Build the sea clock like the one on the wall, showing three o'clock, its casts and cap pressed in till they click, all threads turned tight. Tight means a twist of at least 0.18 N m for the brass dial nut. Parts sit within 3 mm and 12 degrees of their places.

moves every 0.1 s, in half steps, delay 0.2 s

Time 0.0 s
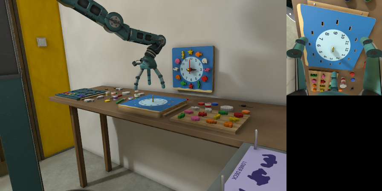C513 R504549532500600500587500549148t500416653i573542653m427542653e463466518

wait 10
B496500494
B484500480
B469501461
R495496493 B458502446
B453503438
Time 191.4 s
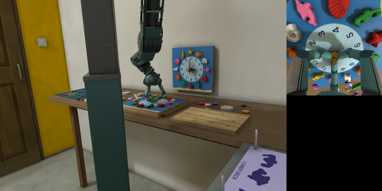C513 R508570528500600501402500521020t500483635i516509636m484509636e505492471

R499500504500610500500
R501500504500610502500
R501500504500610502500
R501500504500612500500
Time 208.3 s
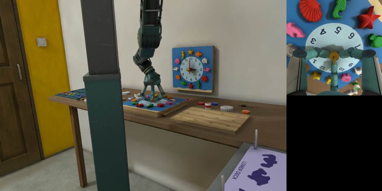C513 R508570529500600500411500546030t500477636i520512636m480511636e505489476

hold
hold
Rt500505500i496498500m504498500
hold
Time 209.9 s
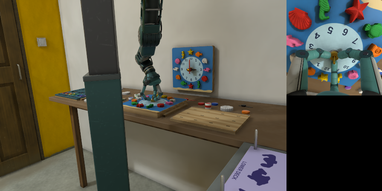C513 R508570528500600500441500581020t500481636i516509636m485509636e506486482

R500502500500612502500t500506497i493495496m507496496
R502502502500612502500i492495495m507495495
R502504502500612502500t500507496i492494494m508495494
R502504502500612502500t500507496i491494494m509494494
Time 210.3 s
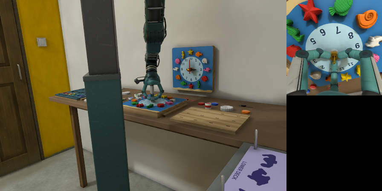C513 R508570528501600500516500599020t500481636i516509636m485509636e511482487

R500504502502614500500t500509495i490493493m509494494
R502504502502614500500
R502504500502614500500t500510494i489493492m510493492
R502504502502612500500i489492492m511493491
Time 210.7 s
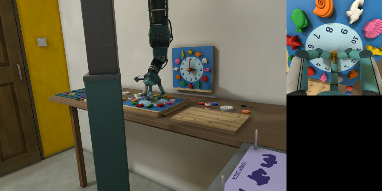C513 R508570528501600499582500557020t500481636i516509636m485509636e517488479

R503504504502614500500t500511493i488491491m511493491
R504504501502614500500i487491491m512492491
R502504500502614500500t500512493i487491491m513491490
R502504500502612498500t500512493i487491490m514491489
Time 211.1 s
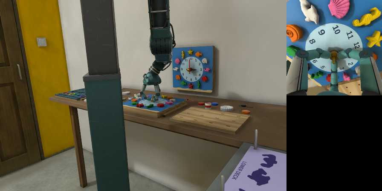C513 R508570528500600499598500482020t500481636i516509636m485509636e518494464

R502504502504592497500t500513492i486490489m514491489
R504504499504552499500i485490488m515490488
R504504499502520500500t500513491i485489487m516489487
Ri484489487m517489486
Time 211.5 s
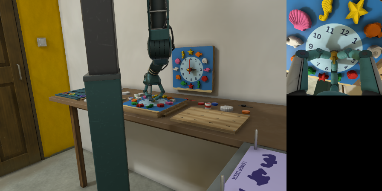C513 R508570528499600499564500423020t500481636i516509636m485509636e515498451

Rt500514490i484489487m517489486
Rt500515490i483488486m518488485
Rt500515489i483488485m518488484
Rt500509494i490493492m511493492
Rt500501500i499499500m501499500
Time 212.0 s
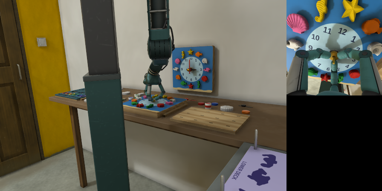C513 R508570528499600500561500421020t500481636i516509636m485509636e515498450

Rt500499500i501500500m499500500
Rt500498500i502501500m499501500
Rt500497500m498501500
Rt500496500i503502500m497502500
Rt500496500i503502500m496502500
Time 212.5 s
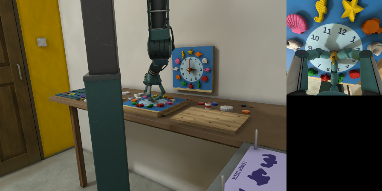C513 R508570528499600500561500420022t500480636i516509636m484509636e515498450

R500500500t500498500
hold
hold
R500500500500480500500
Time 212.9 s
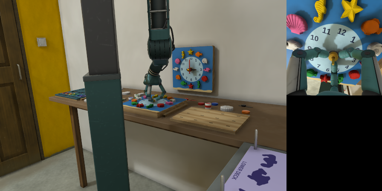C513 R508570528500600500561500420029t500476636i519511636m480511637e515498450

R500500500500438500500
R502500502500404500500
R501500504500390500500
R501500504500388500500
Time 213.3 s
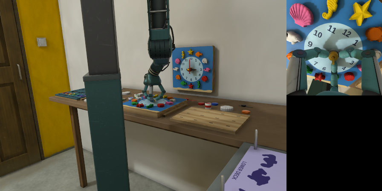C513 R508570528500600500580500441030t500476637i520511636m480512637e515498452

R501498504500388500500
R500498502500388500500
R498498500498388500500
R498500500498388500500
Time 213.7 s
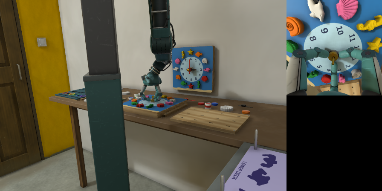C513 R509570528501600500599499516030t500476637i520511636m480512637e518494466

R498500502498390500500
R498500502500390500500
R498498500500388500500
R498498500500388500500
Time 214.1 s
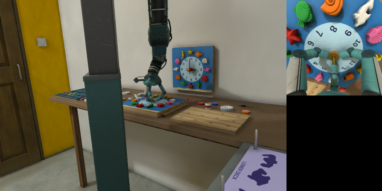C513 R508570529500600500557500582030t500476637i520511636m480512637e516486481

R498498500498388500500
R498500498500388500500
R498500498500390500500
R498500498500390498500
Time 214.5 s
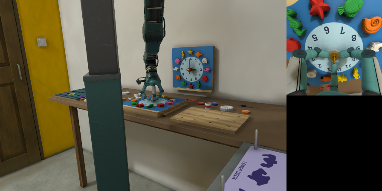C513 R508570529500600500480500598030t500476637i520511636m480512637e510482488

R500500498500390498500
R500500498500388500500
R500500498500388500500
R500500498502408500500
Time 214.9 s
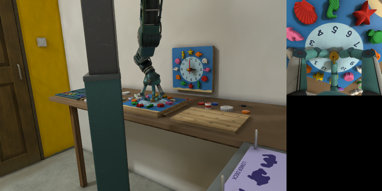C513 R508570528500600500416500555030t500476637i520511636m480512637e505487480

R501500496502450498500
hold
R500500500500500500500
Rt500506500i496498500m504497500
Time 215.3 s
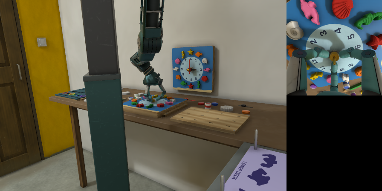C513 R508570528501600500400501505030t500476637i520511636m480512637e506493468

hold
R500500500t500506500i496498500m504497500
Rt500504500i496498500m504497500
Rt500502498i496497497m504497497
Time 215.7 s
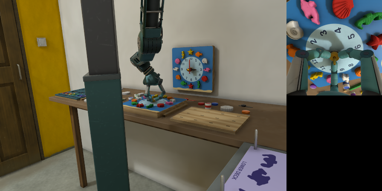C513 R508570528500600500400500505022t500481637i517510636m483510637e506493468

hold
R498502500500520500500
R498502502500562500500
R500502502500596502500i496498498m504498497
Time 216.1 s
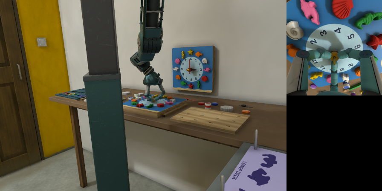C513 R508570528500600500400500507020t500482636i516509636m484509636e506493468

R502502502500610500500t500503498m505497497
R502502500498612500500t500504498i495497498
R500502502498612500500i494496497
R502502502498612500500t500505498i493496496m506497497
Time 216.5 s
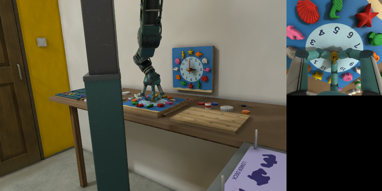C513 R508570528500600501426500567020t500482635i517510636m485509635e505488478

R502502502500614502500i493495495m506496496
R502502502500614502500t500506497i492495495m507496496
R502502502500614500500
R502502502500612500500t500507496i491494494m508495495
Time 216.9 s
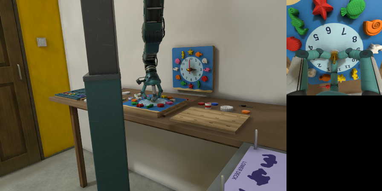C513 R508570528500600500496500600020t500481636i516509636m485509635e510482487

R502504502500612502500i490493493m508495494
R502502502502614502500t500509495i490493493m509494494
R502504502502614500500t500509495i489493492m510494493
R502504500502614500500
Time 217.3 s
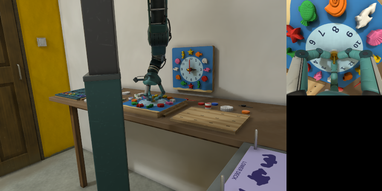C513 R508570528500600499568501573020t500481636i516509636m485509636e516486482

R502504500502614500500t500510494i488492491m511493491
R502504502502614500500t500511493i488492491m512492491
R504504501502614500500i487491490m512492490
R502504500502614500500i487491490m513491490
